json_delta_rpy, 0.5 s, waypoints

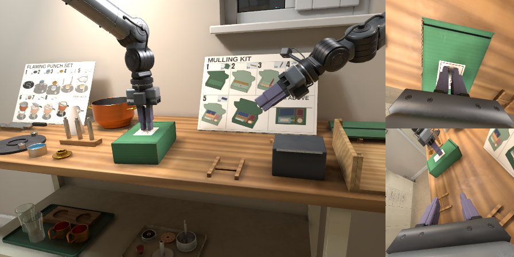R 228 -80 153, 38 71 -59, 64 -66 -39, 50. L 437 216 79, 0 0 -100, -51 -86 0, 12. Base. Camera -439 361 336, 90 -31 -30, -34 -94 -6

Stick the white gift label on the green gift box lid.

{"right": {"position": {"x": -0.1, "y": 0.2, "z": 0.1}, "rotation": {"roll": 0.1, "pitch": 0.1, "yaw": 0.0}}, "left": {"position": {"x": 10.6, "y": 16.4, "z": 68.8}, "rotation": {"roll": 0.0, "pitch": -0.2, "yaw": 0.0}, "grip": 0.53}, "base": {"forward": 0.0, "left": 0.1, "turn_left": 0.0}}
